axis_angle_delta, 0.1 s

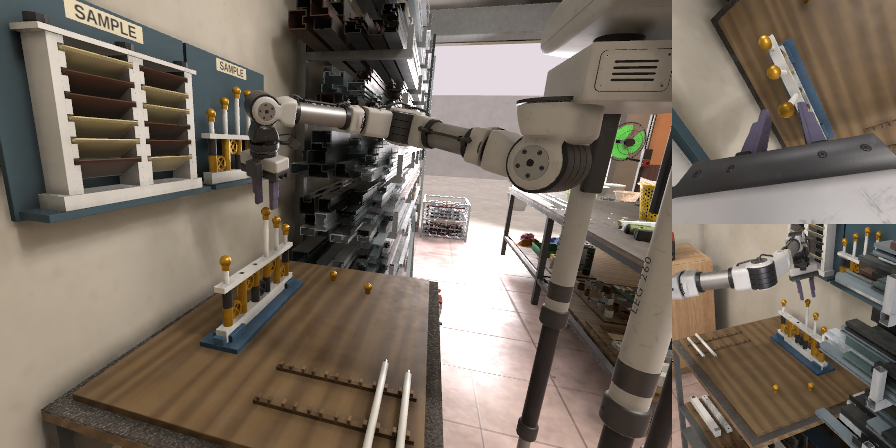R 827 -55 297, 10 -26 -96, -95 26 -17, 38. Base. Camera 448 700 447, 24 -94 -24, -96 -26 4

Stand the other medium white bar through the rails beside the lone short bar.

position: -1.5 0.7 1.4; rotation: 0.96 0.11 0.27 2.8
base: 0.0 0.0 0.0
